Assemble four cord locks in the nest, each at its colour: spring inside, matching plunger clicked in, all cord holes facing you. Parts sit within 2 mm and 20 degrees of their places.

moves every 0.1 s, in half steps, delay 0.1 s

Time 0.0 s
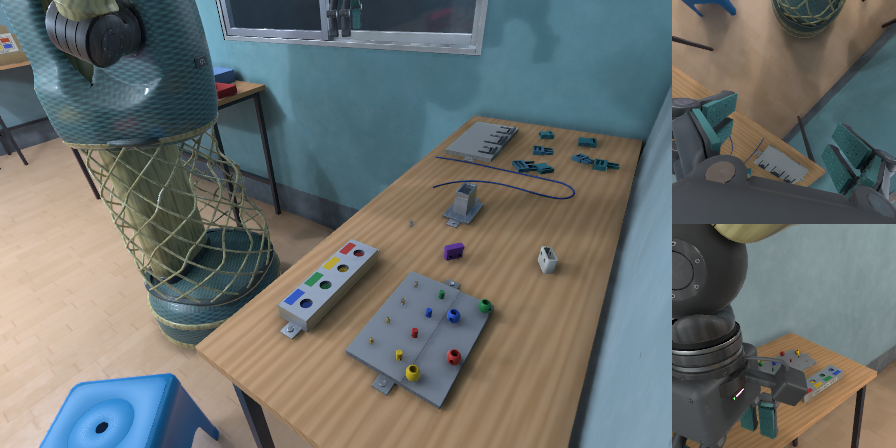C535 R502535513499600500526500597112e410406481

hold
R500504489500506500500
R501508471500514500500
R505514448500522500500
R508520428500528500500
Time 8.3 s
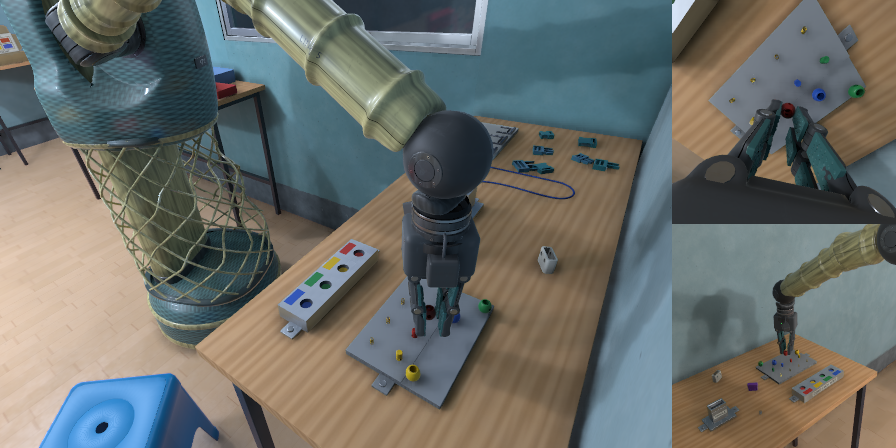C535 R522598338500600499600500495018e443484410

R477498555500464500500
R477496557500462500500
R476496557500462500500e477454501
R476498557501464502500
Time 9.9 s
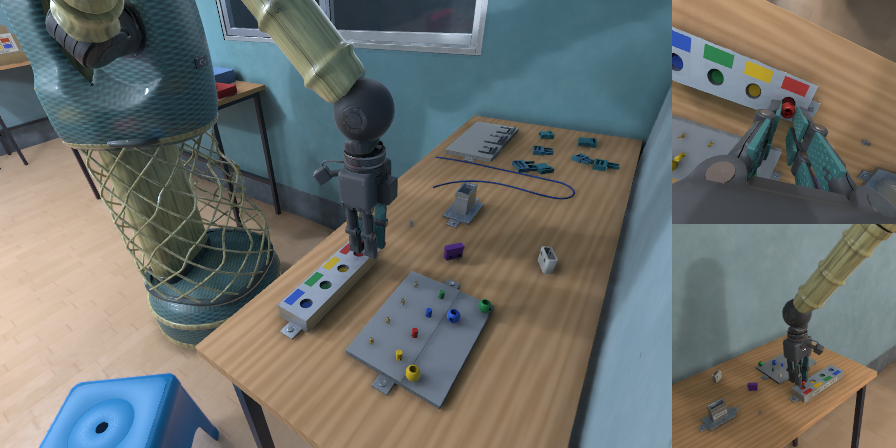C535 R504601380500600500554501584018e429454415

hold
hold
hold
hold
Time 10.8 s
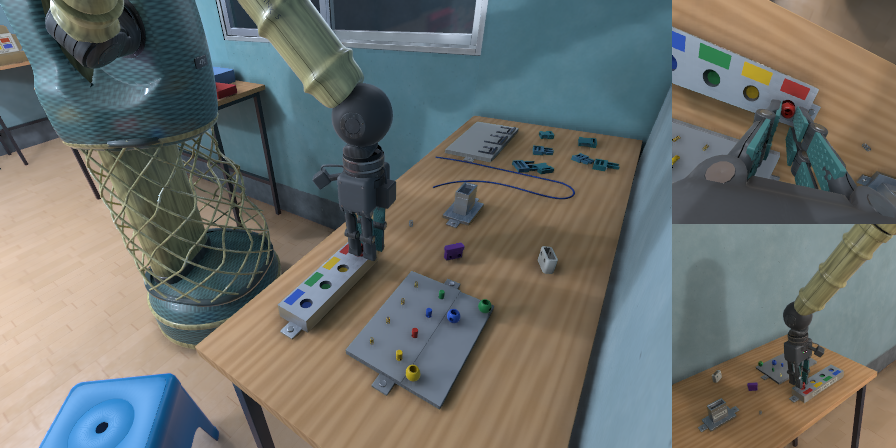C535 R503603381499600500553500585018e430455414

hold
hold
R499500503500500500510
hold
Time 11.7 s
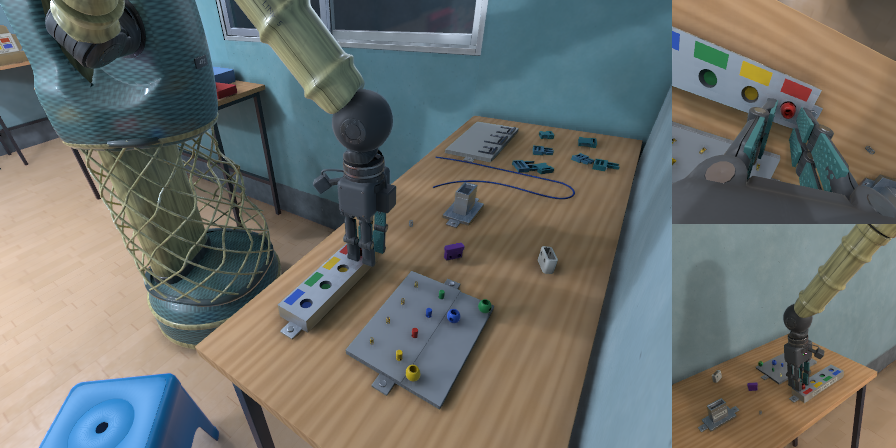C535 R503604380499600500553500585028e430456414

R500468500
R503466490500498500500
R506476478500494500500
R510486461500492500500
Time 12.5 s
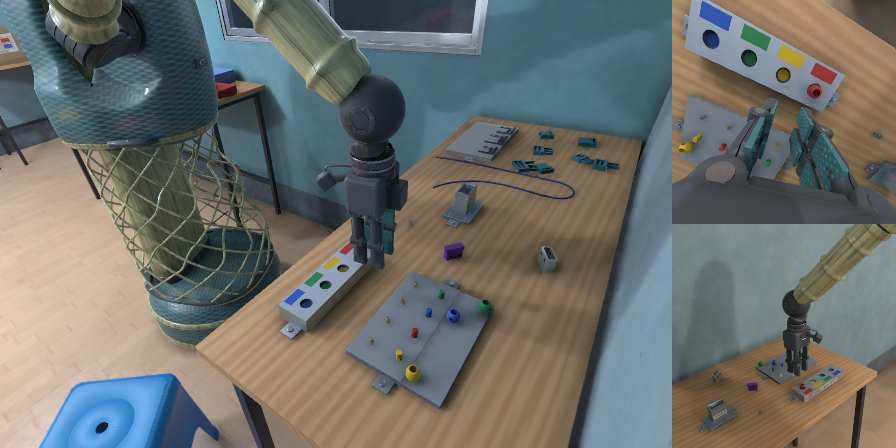C535 R506597368499600500547500588028e426459409

R521498414498492501500
R522500416500490500500
R522498416499490498500
R522500416499492498500
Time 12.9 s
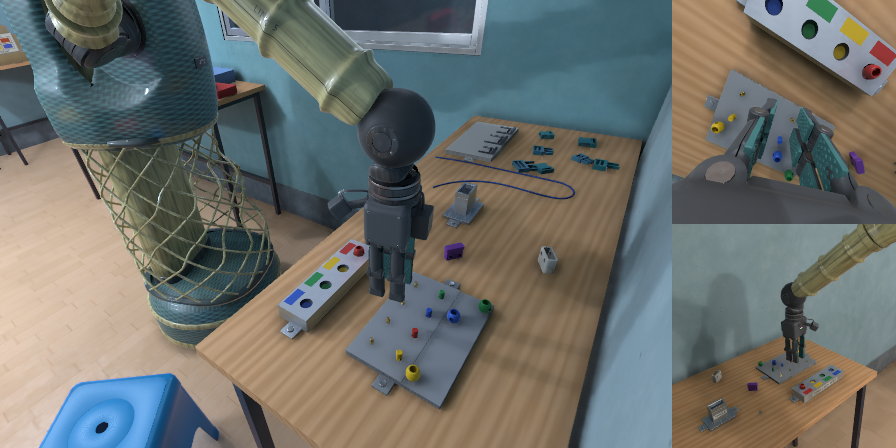C535 R511597349498600500541500591028e427471401

R523502417497492499500
R520506421497490499500
R518510428499490498500
R514516445499492498500
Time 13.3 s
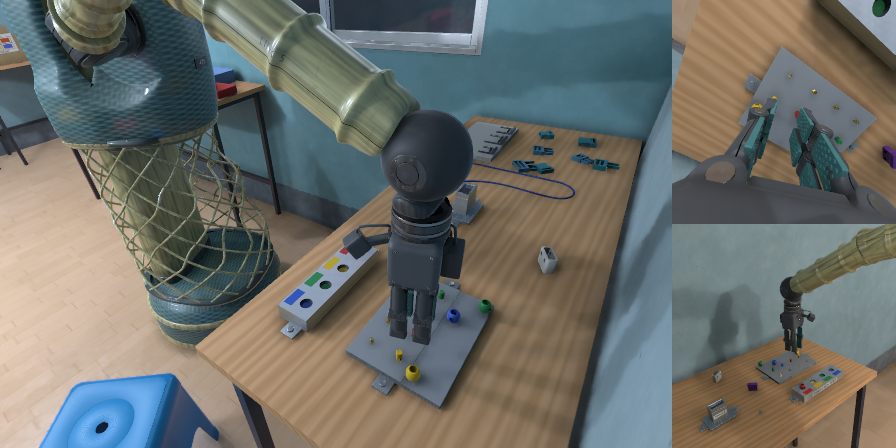C535 R516597331499600500534500594028e430487397

R510522461497494499500
R507522480
R503520492
R502512499
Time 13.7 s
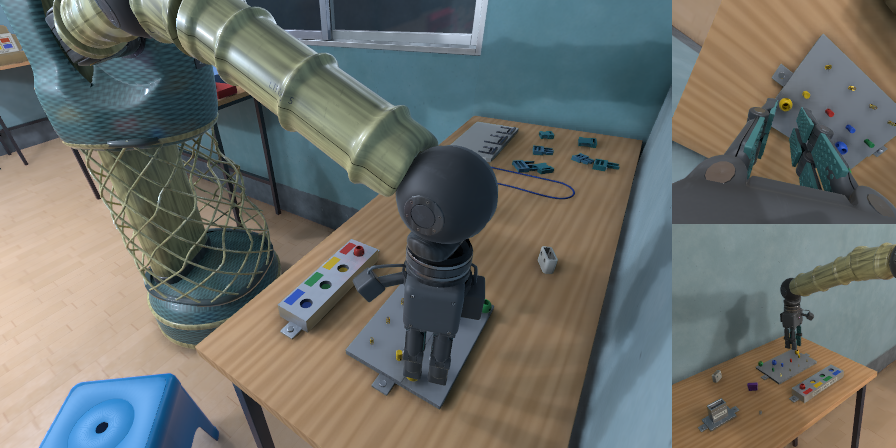C535 R518602322499600500530500595028e433502396

R501504502500500500500
hold
hold
hold
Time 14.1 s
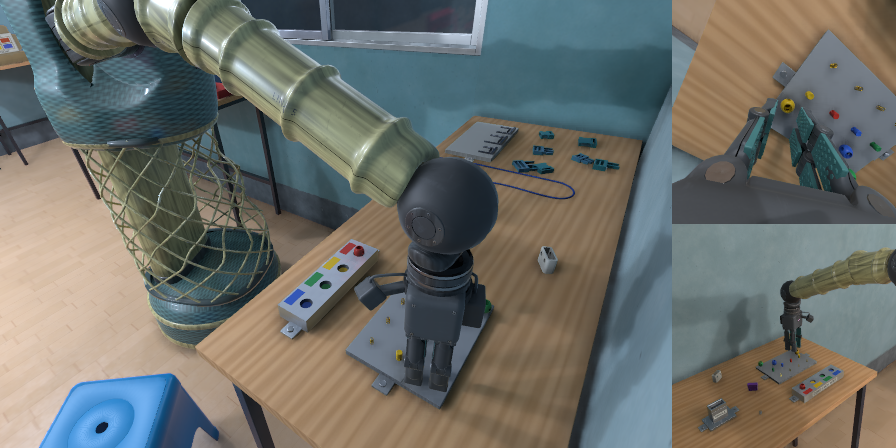C535 R519604321499600500530500595028e434504396

hold
R498506501
R498516501
R498518501
R501512502
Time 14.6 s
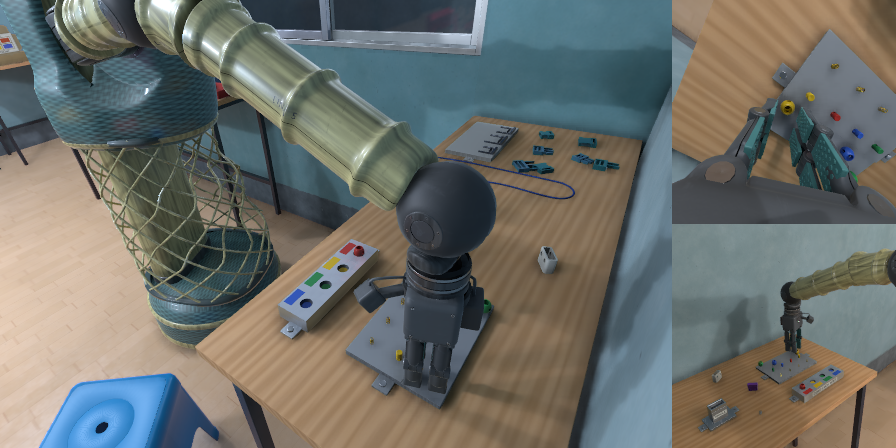C535 R518605321499600500530500595028e434505396

R501506502
hold
hold
R499500503500500500485
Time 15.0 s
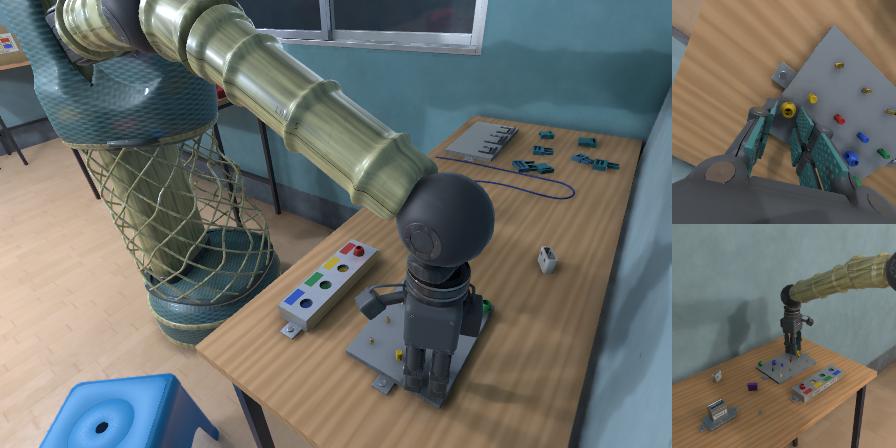C535 R518607321499600500530500595028e435506396

hold
R500498500
hold
hold
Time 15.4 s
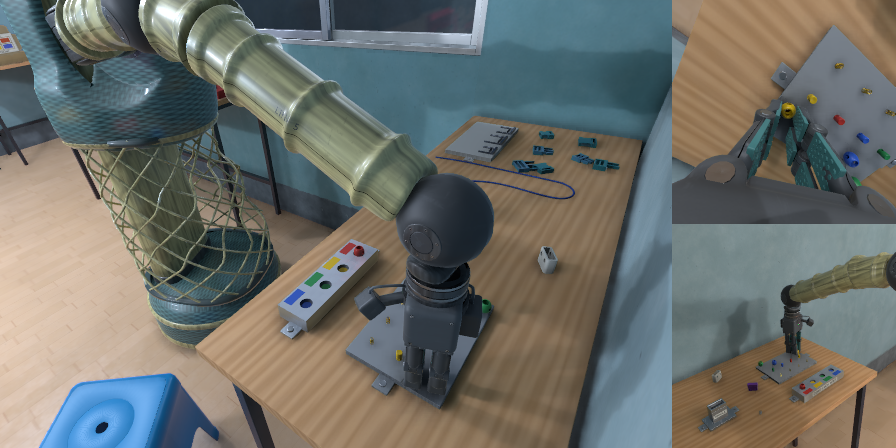C535 R518608321499600500530500595018e435507396

hold
R499482503
R500464504
R494456513498506501500
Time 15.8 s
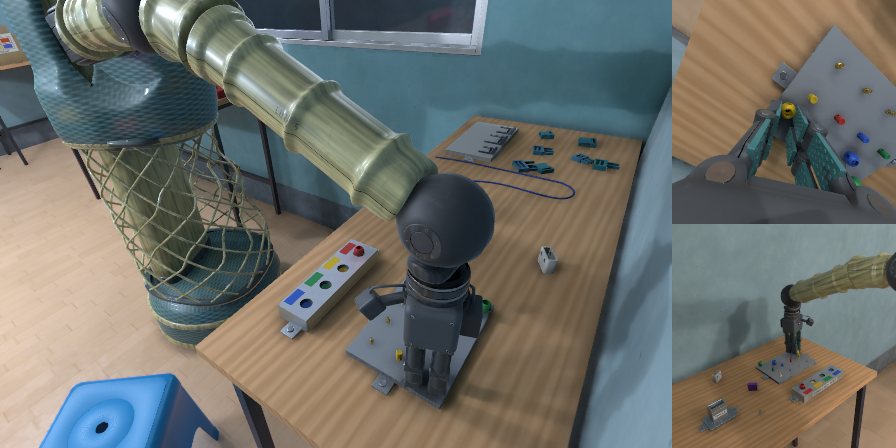C535 R518607321499600500530500595018e434506396

R488460524498512501500
R482468540500516500500
R475474555502518499500
R466484572501518502500
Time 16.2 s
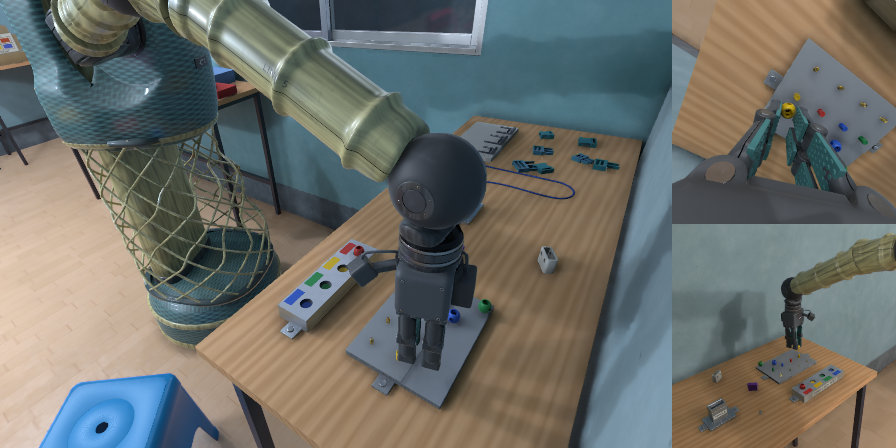C535 R516599326499600499537501593018e431492396

R462490582501520502500e471412514
R461494585501520502500
R461496585501520502500
R461500585501520502500
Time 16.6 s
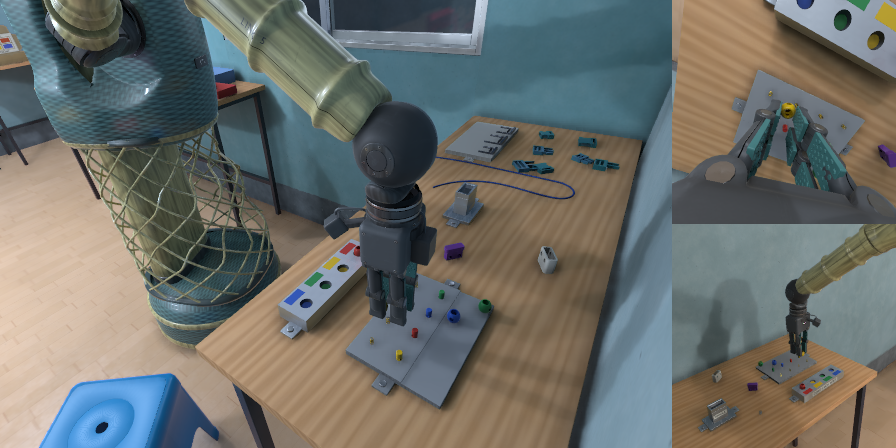C535 R508597342499600499551501586018e425472399

R462500587502520499500
R462502582502520499500
R465506573501518502500
R473512556501516502500
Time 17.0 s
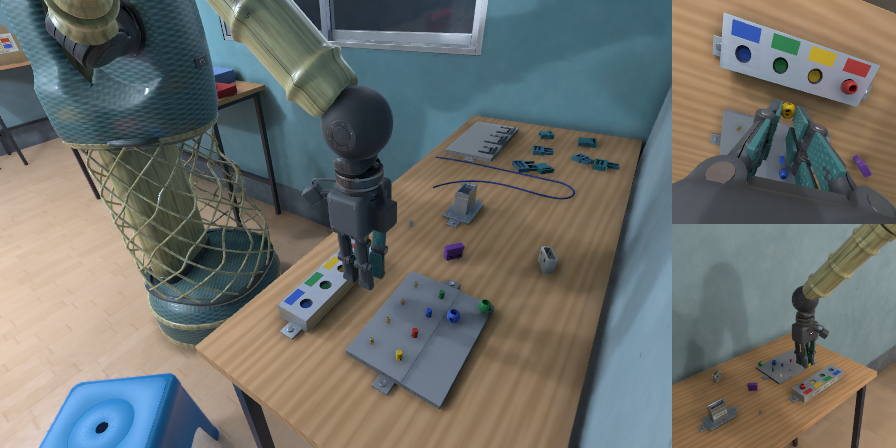C535 R500597360500600499563501577018e423458406

R484516541501514502500
R490518523501510502500
R496518510
hold
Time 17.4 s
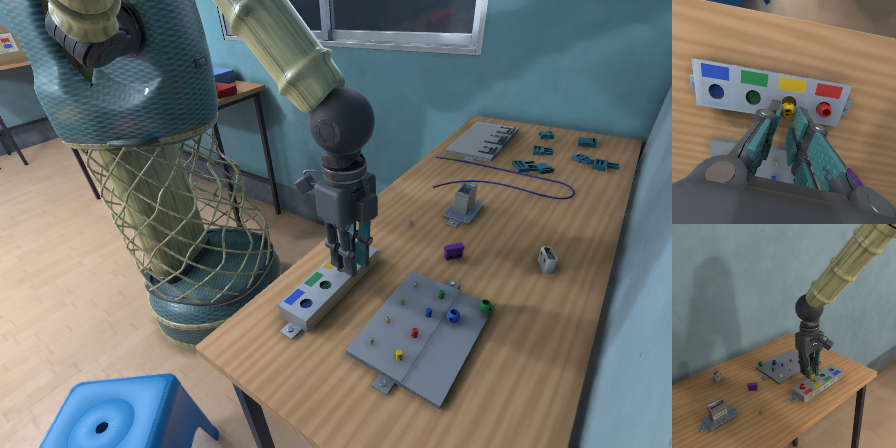C535 R496600370499600499571502570018e425454411

hold
hold
R499504503
R501512502
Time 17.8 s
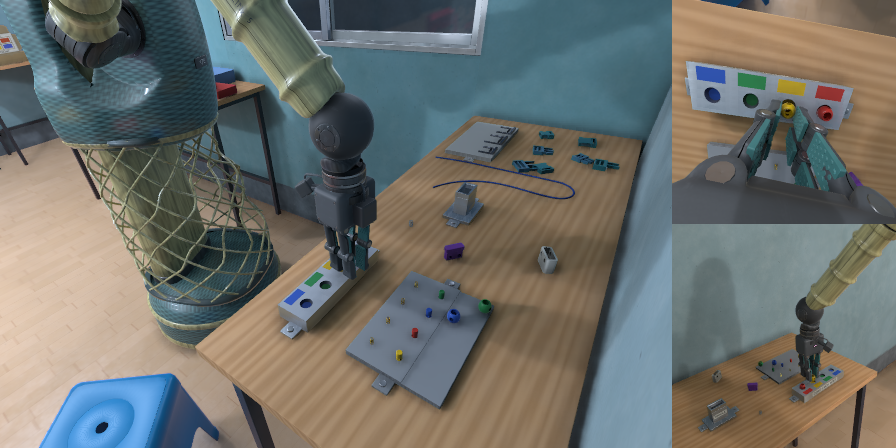C535 R495602370499600499571501570018e425455411

R500512500
R500508500
hold
hold
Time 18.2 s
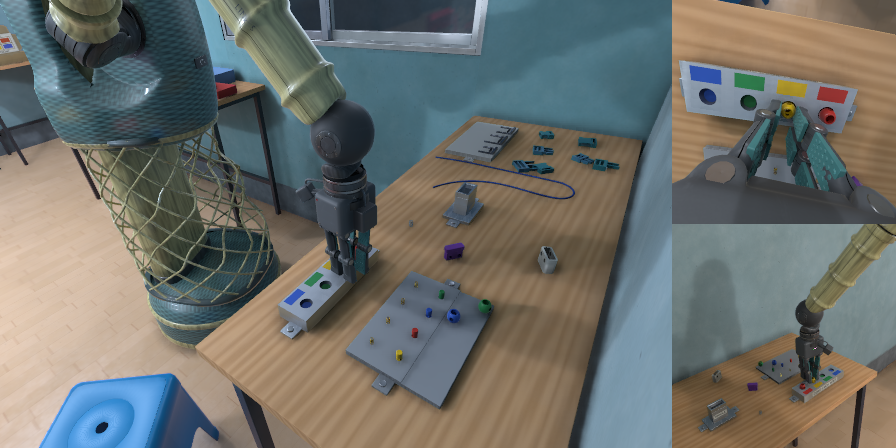C535 R495604370498600500571502570018e426456411

hold
R500500500499500498510
hold
R498500501500500500500
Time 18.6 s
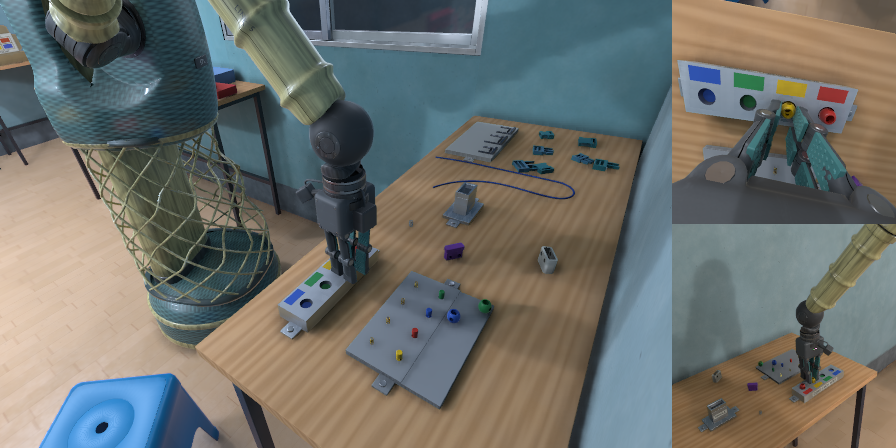C535 R495604370499600499571501570021e426456411

hold
R501498502
hold
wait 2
R500482500
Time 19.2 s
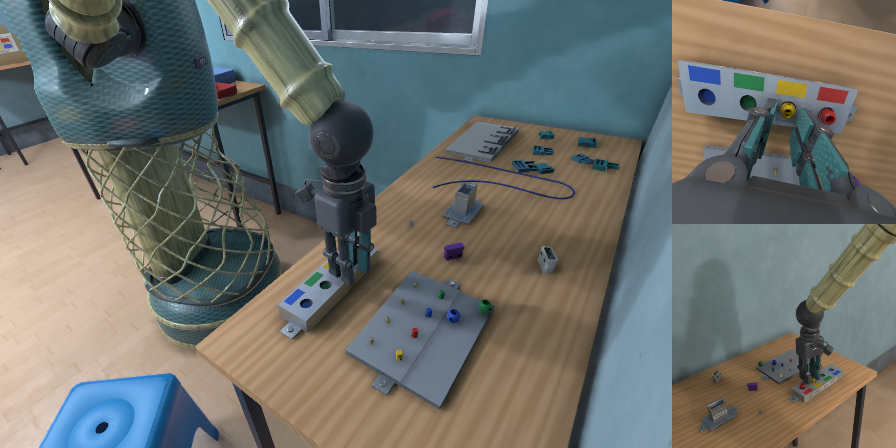C535 R495604370499600499571501570028e426456411

R502468499
R512468497500498500500e488490496
R523478493500496500500e497506493
R543486483500496500500
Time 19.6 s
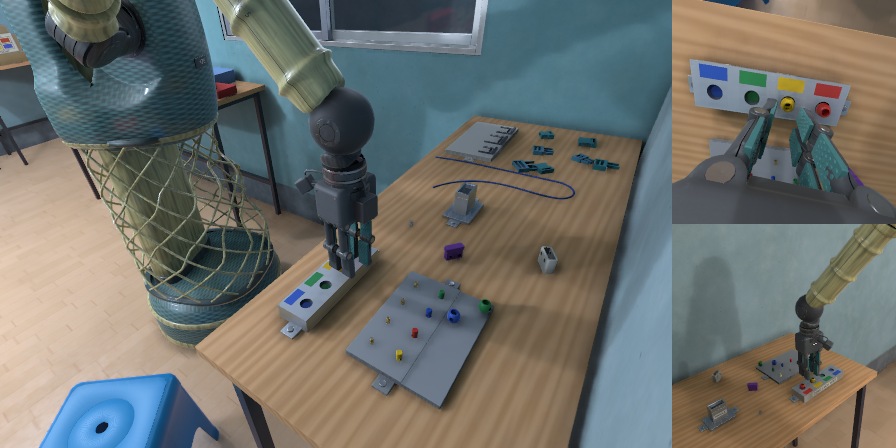C535 R496599370499600499571501571028e424454411

R562490477500494500500
R579492470500494500500
R589494464500494500500
R594498460500494500500
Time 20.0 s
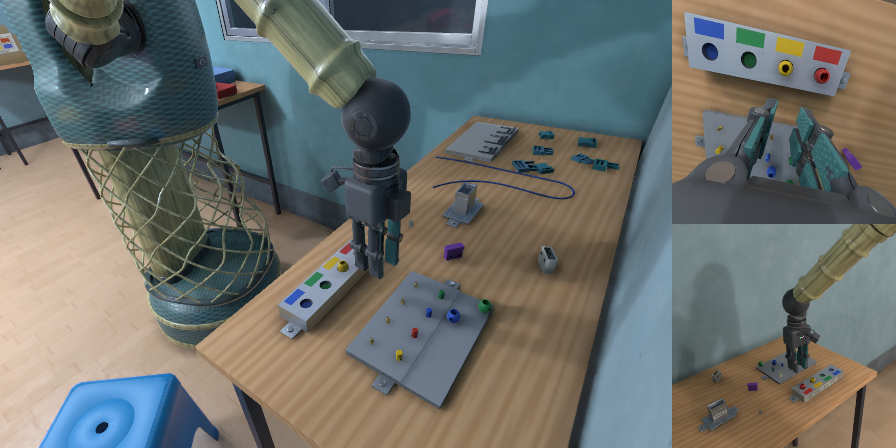C535 R509597365499600500568501574028e429461410

R594502460499494498500
R595502462499496498500
R591502463499496498500
R585504466499494498500
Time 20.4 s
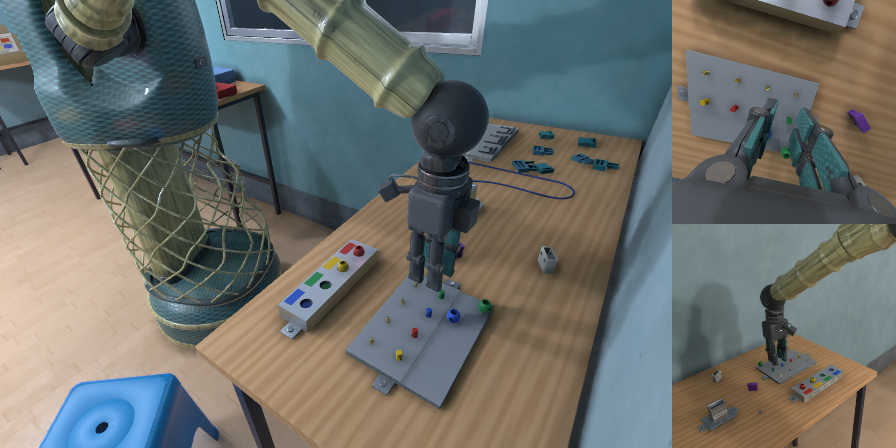C535 R529597356498600500565501576028e441479410

R577510467499494498500
R562516473499496498500
R546522481497496499500
R528522489
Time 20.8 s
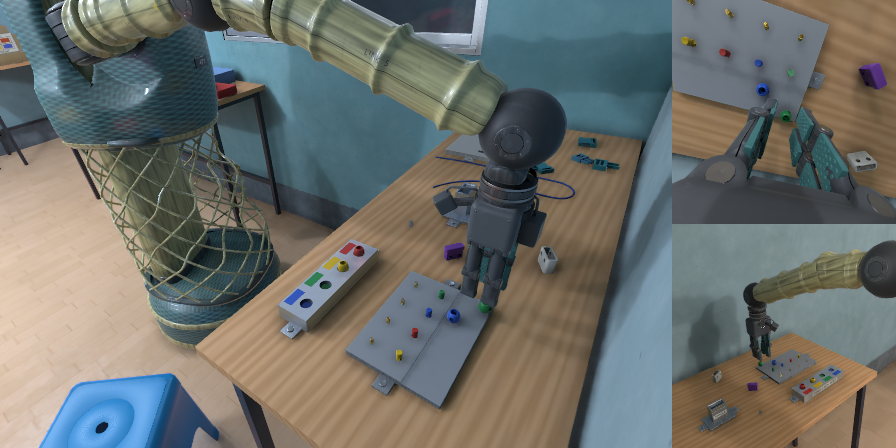C535 R546599349498600501561500579028e451506413

R514522497
R504514499
hold
R503498501
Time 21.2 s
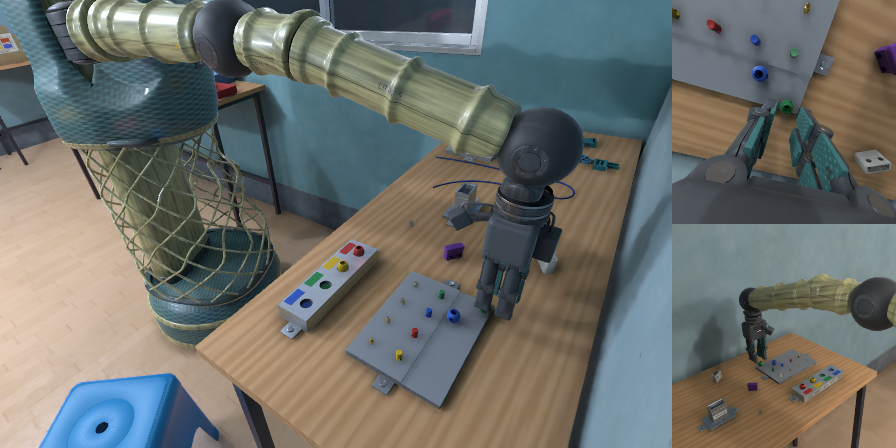C535 R550604347498600500561501580028e454520416

R501498502
hold
R500506500
R500514500
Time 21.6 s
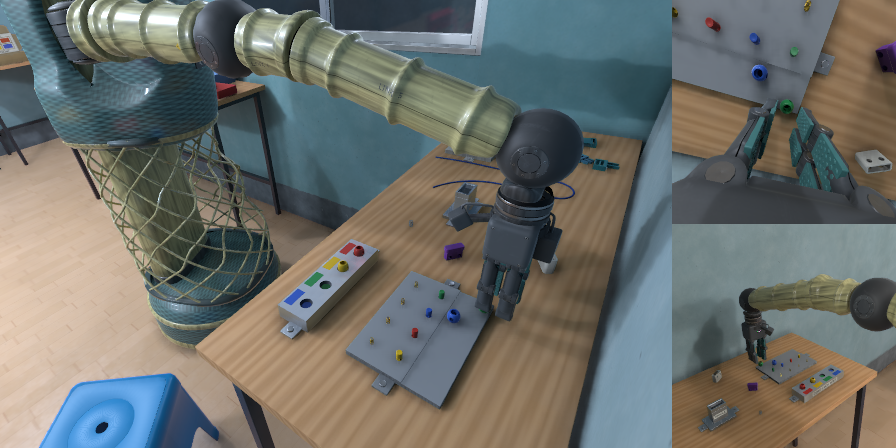C535 R550604348499600500561501580028e454520416

R501518502
R501514502
R501508502
R500504500
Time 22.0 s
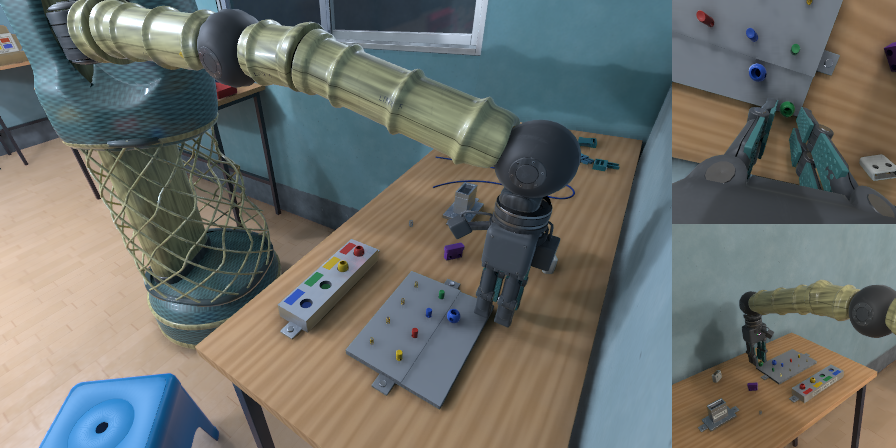C535 R550607347499600500561501580028e455525416

hold
hold
R499498503500500500485
hold
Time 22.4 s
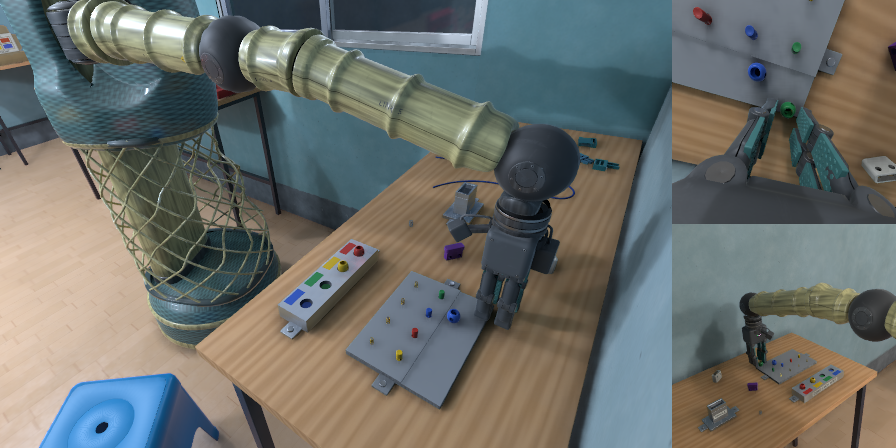C535 R550608347499600500561501580028e455526417

hold
hold
hold
hold
R500482500
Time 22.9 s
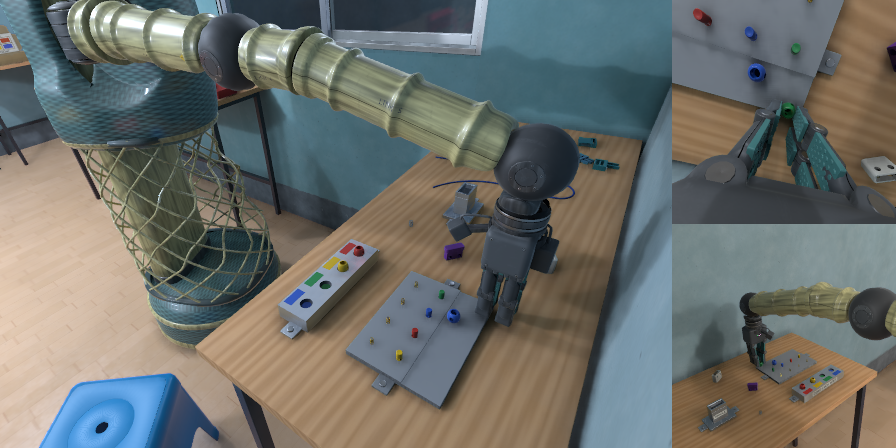C535 R550608347499600500561501580018e455526416

R498466501500498500500
R489456504500496500500
R476460510500494500500
R458466513500492500500
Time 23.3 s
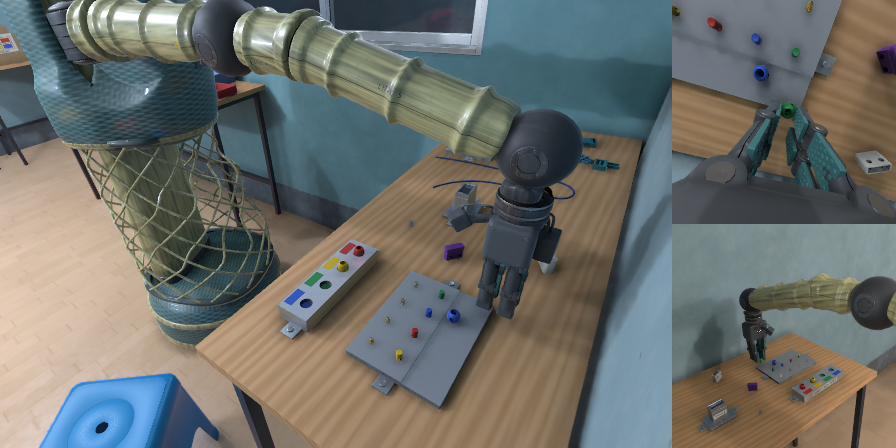C535 R549603347499600500559501580018e454517415

R441474515500490500500
R426482519500490500500e445382470
R416490523500490500500
R412494522503490501500
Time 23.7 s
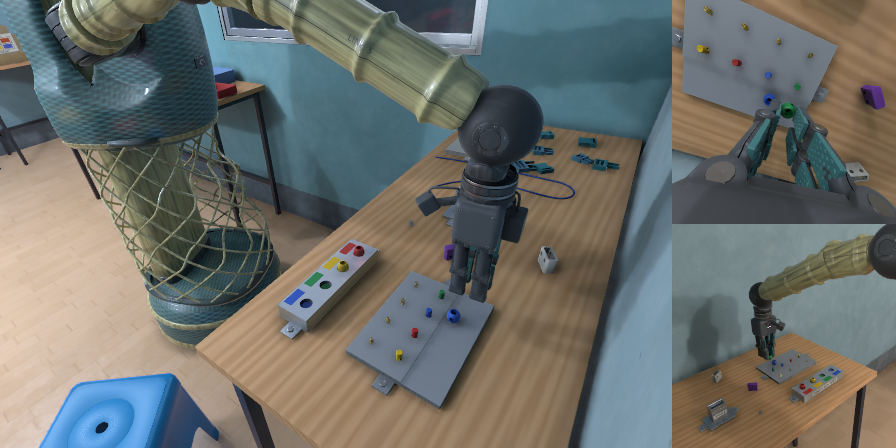C535 R537597350500600499554501584018e445490410

R410498523503488501500
R412500522501488502500
R409500521501490502500
R410498523501490502500
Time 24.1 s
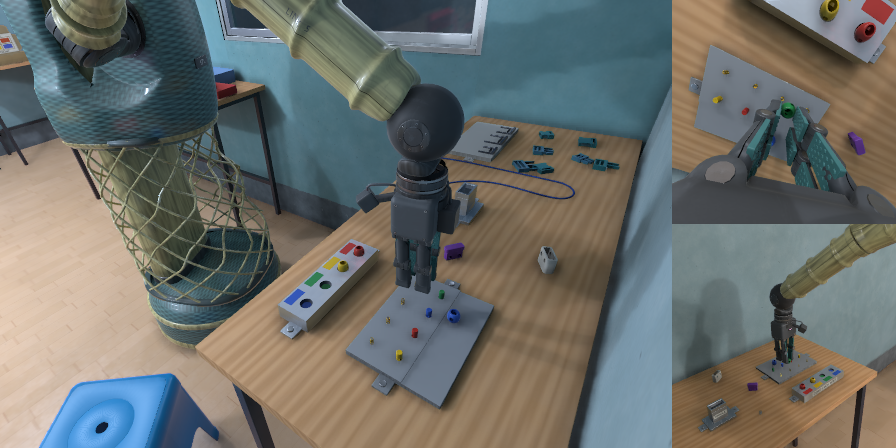C535 R518597355500600499547500588018e431471405

R412500522501490502500
R417504518501490502500
R425508517501490502500
R441512515501492502500e465480488
